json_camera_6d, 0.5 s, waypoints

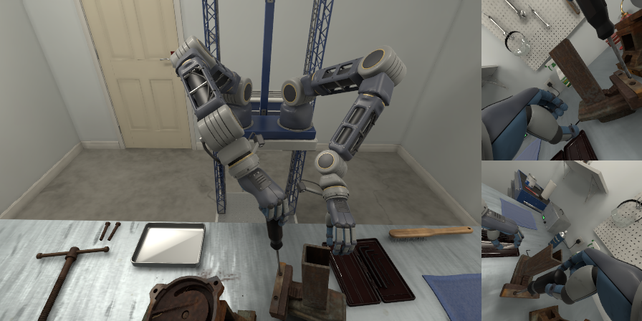R 71 119 528, 18 83 54, 64 32 -70, 14, tips 13 21 104, 13 58 105, 5 38 53, -9 36 47. L 236 216 631, -8 98 17, -8 -17 98, 30, tips 13 -18 105, 18 -61 105, 3 -60 105, -10 -61 102. Camera 667, 0 -82 -57
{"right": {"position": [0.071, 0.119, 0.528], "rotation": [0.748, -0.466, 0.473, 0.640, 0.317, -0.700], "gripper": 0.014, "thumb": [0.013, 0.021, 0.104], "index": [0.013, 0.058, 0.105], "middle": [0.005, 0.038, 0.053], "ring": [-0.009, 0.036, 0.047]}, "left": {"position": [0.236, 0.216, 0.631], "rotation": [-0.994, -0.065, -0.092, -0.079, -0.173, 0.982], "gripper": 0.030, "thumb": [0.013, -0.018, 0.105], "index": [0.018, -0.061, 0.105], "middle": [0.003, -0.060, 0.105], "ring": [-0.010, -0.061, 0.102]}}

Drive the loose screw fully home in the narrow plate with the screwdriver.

{"right": {"position": [0.068, 0.121, 0.529], "rotation": [0.293, -0.564, 0.772, 0.939, 0.019, -0.343], "gripper": 0.000, "thumb": [0.017, 0.055, 0.089], "index": [0.019, 0.024, 0.088], "middle": [0.005, 0.038, 0.053], "ring": [-0.009, 0.036, 0.047]}, "left": {"position": [0.235, 0.216, 0.631], "rotation": [-0.994, -0.065, -0.092, -0.079, -0.173, 0.982], "gripper": 0.030, "thumb": [0.013, -0.018, 0.104], "index": [0.018, -0.061, 0.105], "middle": [0.004, -0.060, 0.105], "ring": [-0.010, -0.062, 0.102]}}
